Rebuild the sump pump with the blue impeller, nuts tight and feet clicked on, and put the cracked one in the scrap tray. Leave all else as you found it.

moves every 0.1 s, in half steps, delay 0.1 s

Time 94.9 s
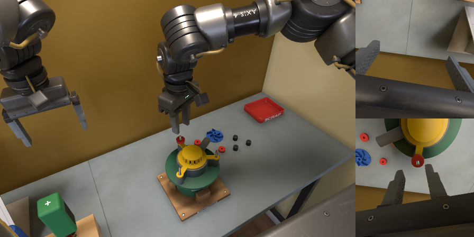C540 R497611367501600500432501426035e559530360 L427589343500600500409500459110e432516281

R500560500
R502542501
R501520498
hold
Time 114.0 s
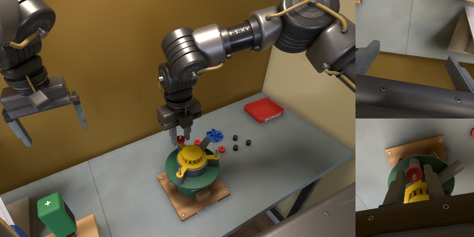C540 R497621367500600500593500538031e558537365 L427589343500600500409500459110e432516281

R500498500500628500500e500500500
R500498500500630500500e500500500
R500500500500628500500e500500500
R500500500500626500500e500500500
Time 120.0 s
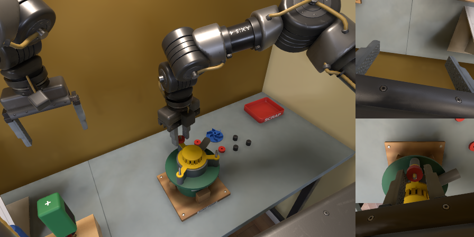C540 R497621367500600500575500566031e558537364 L427589344500600500409500459110e432517281

R500502500500628500500e499498497
R500500500500628500500e499502502
R500500500500628500500e499502502
R500500500500628500500e498498499
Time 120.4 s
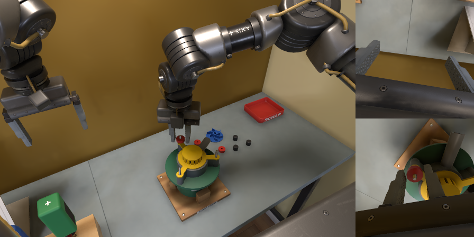C540 R497621367500600500597500474031e558537364 L427589344500600500409500459110e432517281

R500500500500628500500e499498497
R503500499500628500500e501498498
R502498501500628500500e500500500
R500498500500626500500e499504502
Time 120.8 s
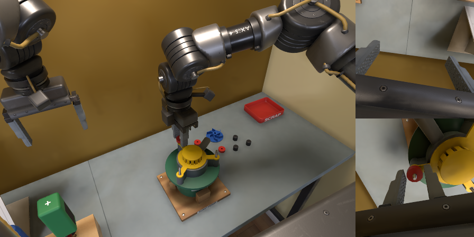C540 R496621367500600500542500409031e558537364 L427589344500600500409500459110e432517281

R500500500500628500500e500502500
R500502500500628500500
R500500500500620500500e502508505
R501500498499580502500
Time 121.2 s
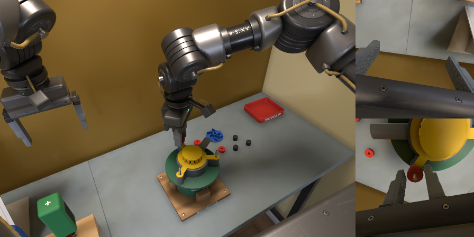C540 R497621367500600501459501409031e558538365 L427589344500600500409500459110e432517281

R501500498500536500500
hold
R500498500500500500500
hold
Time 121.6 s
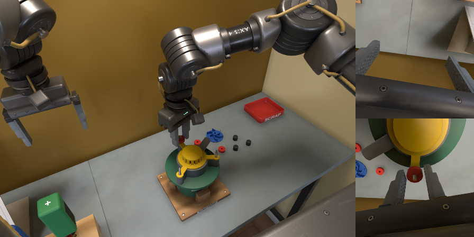C540 R497621367500600500429500430031e557539365 L427589344500600500409500459110e432516281

R500500500500474500469
R500500500500428500500e501482489
R500500500500388500500
R500498500500374500500
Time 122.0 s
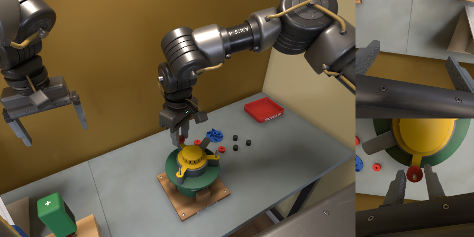C540 R496621367500600500445500417027e558537365 L427589344500600500409500459110e432516281

R500498500500372500500e503470479
R500498500500372500500
R500498500500374500500
R500498500500374500500e500472475
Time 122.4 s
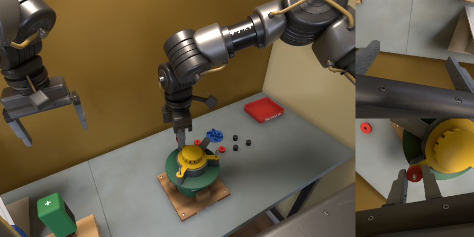C540 R496621367500600500527500404025e558532361 L427589344500600500409500459110e432517281

R500498500500372500500
R500498500500372500500e498482483
R500498500500372500500e499492493
R500498500500372500500e501496498
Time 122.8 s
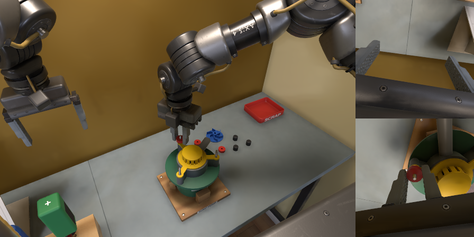C540 R497621367500600500591500459025e557527356 L427589344500600500409500459110e432516281

R500498500500372500500e499498497
R500498500502372501500e501498498
R500498500502370501500e502500501
R500498500500370500500e500500500
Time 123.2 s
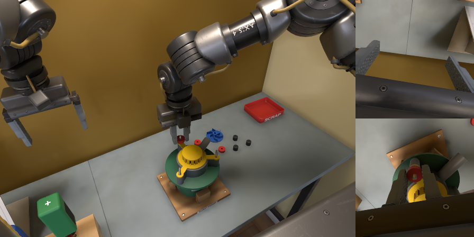C540 R497621367500600500591500542025e557527356 L427589344500600500409500459110e432516281

R500498500500372500500e500500500
R500498500502372501500e501498498
R500498500500372500500e502500501
R500498500500372500500e501498498
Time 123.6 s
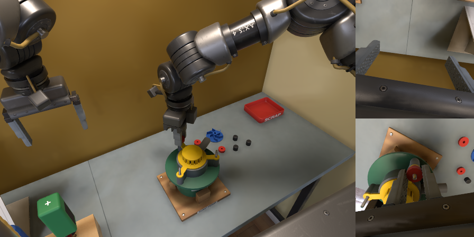C540 R497621367500600500526500597025e557527356 L427589344500600500409500459110e432517281

R500498500502372501500e501498498
R500498500502372501500e501496498
R500498500500370500500e502498501
R500496500500372500500e502500501
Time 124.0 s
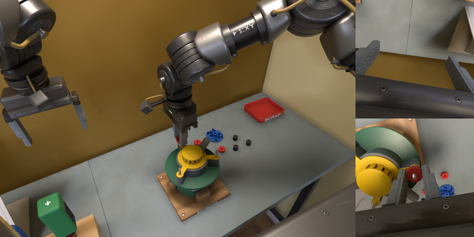C540 R496621367500600500443500582025e557527356 L427589344500600500409500459110e432517281

R500496500500370500500
R500496500500372500500
R501496498500398500500
R501498498500444500500
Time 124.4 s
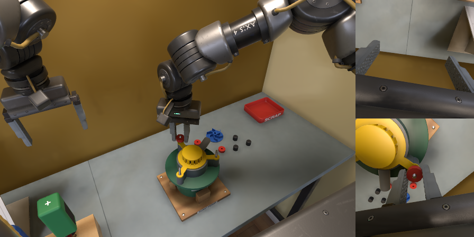C540 R496620367500600500400500509025e557525354 L427589344500600500409500459110e432517281

hold
hold
hold
R500474500
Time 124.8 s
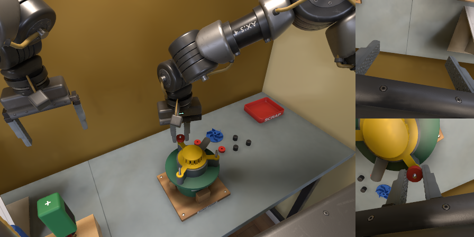C540 R497620367500600500401500484025e557524352 L427589344500600500409500459110e432517281

R503448499
R510430503500502500500
R523434504500504500500
R555454513500508500500
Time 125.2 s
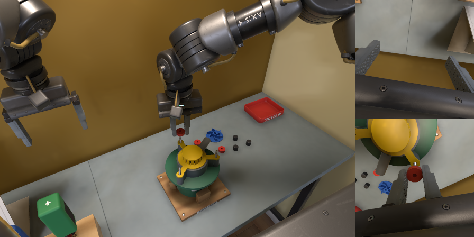C540 R497612367500600500401500484025e559520350 L427589344500600500409500459110e432517281

R588478520500512500500
R610496525500514500500
R613500527500516500500
R612502526498516499500
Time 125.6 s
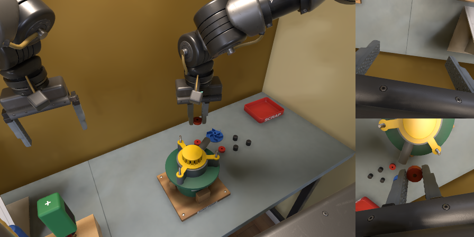C540 R512606370499600500400499492025e573512353 L427589344500600500409500459110e432517281

R610506525498516499500
R602526523499516497500e585504541
R594548521501518498500e576528557
R569576516501516498500e548550566
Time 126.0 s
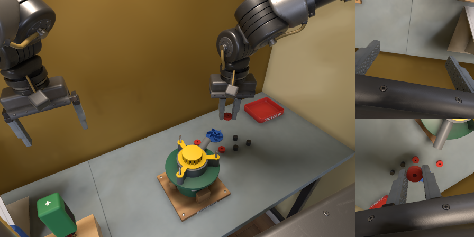C540 R533608375499600500400499503025e592510360 L427589343500600500409500459110e432517281

R544598511500514500500e525572574
R518610505500512500500e495580566
R503612502500510500500e479582557
R500612500500508500500e476592555
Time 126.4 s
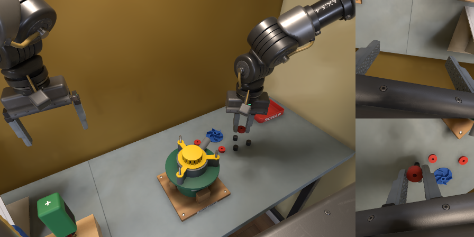C540 R544626377500600500401500513025e598523374 L427589344500600500409500459110e432516281

R501610498500510500500e477596553
R500602500500510500500e476586542
R500590500502508501500e475568527
R498566499
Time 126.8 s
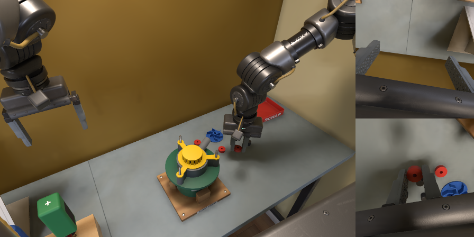C540 R544647377500600500402500519025e593540384 L427589344500600500409500459110e432516281

R498542499e494540515
R500520500500500500500e501526510
hold
R502500501
